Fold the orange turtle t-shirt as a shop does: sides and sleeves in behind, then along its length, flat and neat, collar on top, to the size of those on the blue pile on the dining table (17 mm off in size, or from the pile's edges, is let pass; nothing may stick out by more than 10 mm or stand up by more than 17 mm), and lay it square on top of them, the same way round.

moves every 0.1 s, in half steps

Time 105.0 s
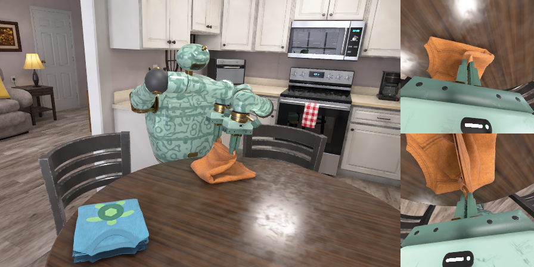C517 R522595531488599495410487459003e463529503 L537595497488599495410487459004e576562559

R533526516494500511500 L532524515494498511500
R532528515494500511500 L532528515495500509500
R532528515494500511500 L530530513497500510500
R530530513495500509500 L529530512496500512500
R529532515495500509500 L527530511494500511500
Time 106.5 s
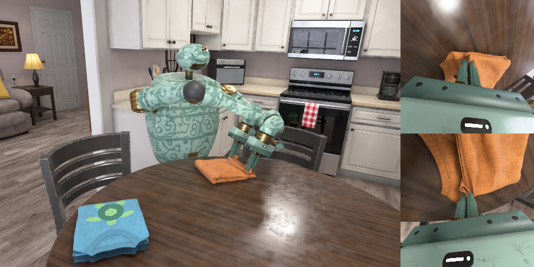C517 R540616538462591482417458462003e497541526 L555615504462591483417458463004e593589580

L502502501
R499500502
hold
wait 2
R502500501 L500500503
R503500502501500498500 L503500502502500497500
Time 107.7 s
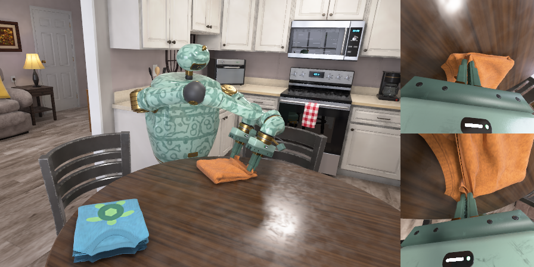C517 R542617539466593484416462461003e497542525 L557616505466593485416462462004e594588580

hold
hold
hold
R499498502500500500511 L499498502498500499510
hold
hold
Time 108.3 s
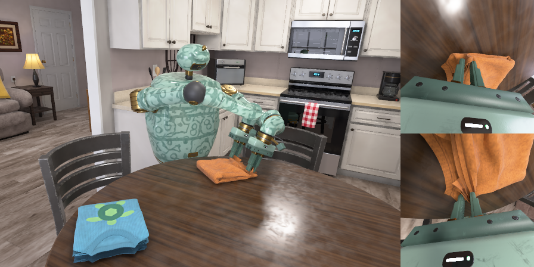C517 R542617539466593484416462461014e497542526 L557616505466593484415463462014e594588580

R500500500 L500500500
hold
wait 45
R499498502500500500512 L499498502500500500512
hold
hold
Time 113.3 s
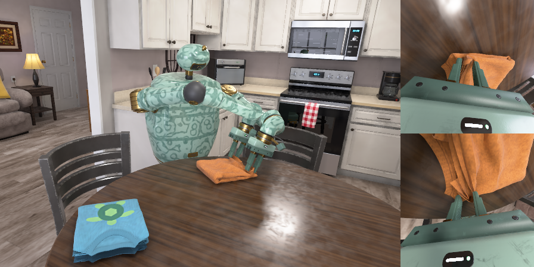C517 R542617539466593484416462461026e497542526 L557616505466593484415463462026e594588580

hold
R500500500501500498500
R506496502502500497500 L506496502502500497500
R511492506503500492500 L511492506503500492500
R514486508503500490500 L514486508505500491500
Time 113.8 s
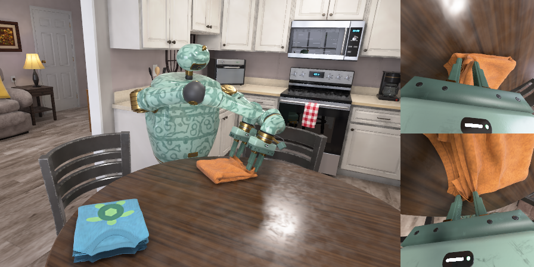C517 R544616540469594486415466461026e497542525 L559615506469594486414466461026e595587580

R514482508505500487500 L514482508504500488500
R511478506508500486500 L511478506507500485500
R505474504508500486500 L508476503508500483500
R502470501507500485500 L503470502507500485500
R499466502507500485500 L502464501507500485500
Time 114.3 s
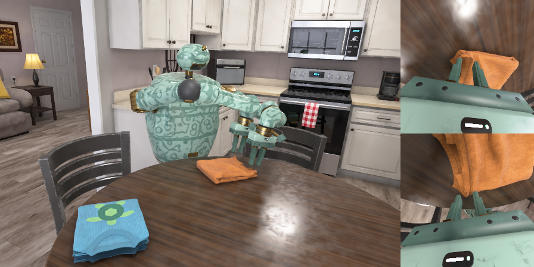C517 R546610541482598491411480459026e492539520 L561609507482598491411480460026e595579577

R496464502507500485500 L497464500507500485500
R493466499505500487500 L496464499505500487500
R490468500506500489500 L494468498506500489500
R490472500505500491500 L494472498505500491500
L496484499
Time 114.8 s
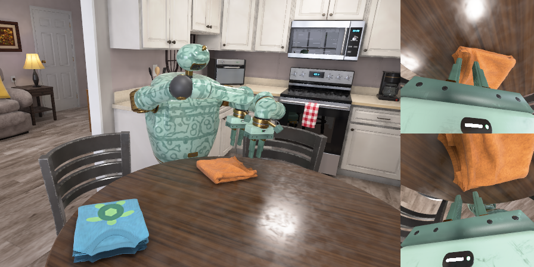C517 R544602541492600496410491458026e484535514 L560601507491600496409490459026e593568572

R497494500
hold
hold
R488500496501500498500 L488498496501500498500
R477500490502500497503 L478498493502500497503
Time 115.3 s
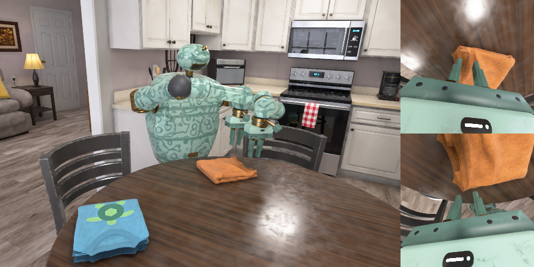C517 R543602540493600496409492458026e483535513 L558601506493600497409492459026e592567571

R468500485502500497500 L469498488501500496500
R465498486501500496500 L464500487501500496500
R462498483502500494500 L460500486502500494500
R459498481502500494504 L457498484502500494504
R453500479504500495500e447510464 L454498481502500494500
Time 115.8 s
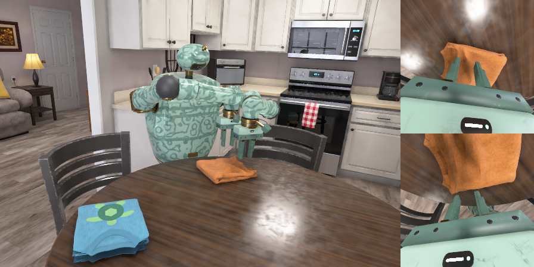C517 R533602536498600498409497458033e473535505 L549600502497600499409497458033e585564565

R450500479504500495503 L454500481503500492503
R450500479503500492500 L451500482503500492500
R449498478503500492500 L448498482502500494500
R449500478504500495500 L446500481502500494500
R450502476504500495505 L449502481502500494505
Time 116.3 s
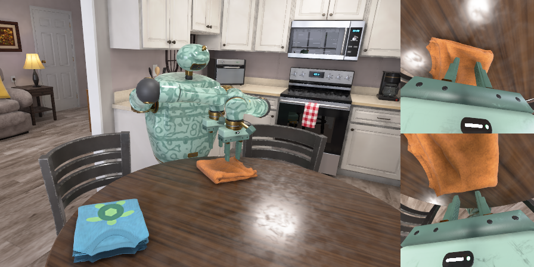C517 R520602530504600502409504458041e456537497 L536601497503600502409504459041e571561557

R452506477502500494500 L451504482502500494500
R452510477502500494500 L452508483502500494500
R455514480502500497500 L454512484502500494500
R459514481502500497503 L457514484502500494504
R462516483502500497500 L463514486501500496500
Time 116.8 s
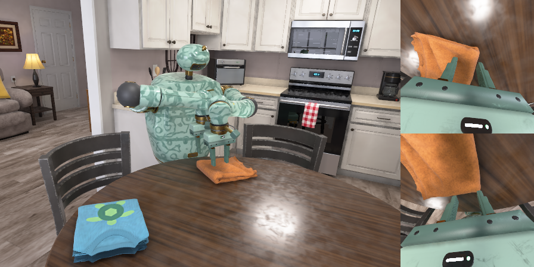C517 R508605524509600504410509458044e440541493 L524604492509600505410510459045e556560552

R465516486501500496500 L467512487501500496500
R470514487501500496500 L470512489
R476510489 L473510492500500497500
R487506495 L484506495
L496500499
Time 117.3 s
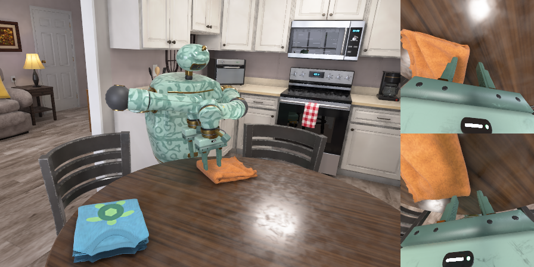C517 R502608521511599505410512458044e431544492 L518607490511599505410512458045e545561551

L502498501
hold
hold
R499504502 L502504501
R500508500 L503508502
R500512500 L505512504
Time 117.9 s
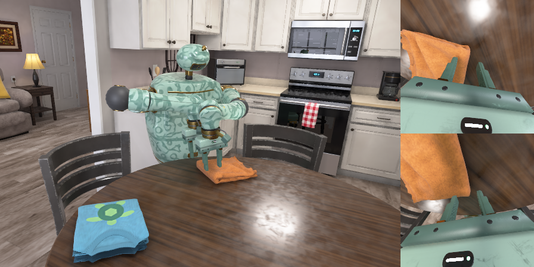C517 R502609521511599505410512458044e431544492 L518607490511599505410512459045e546562551

R500514500 L505514504
R500516503 L505516504
R503518502 L505518504
R503518502 L505518504
R504520501 L506520505
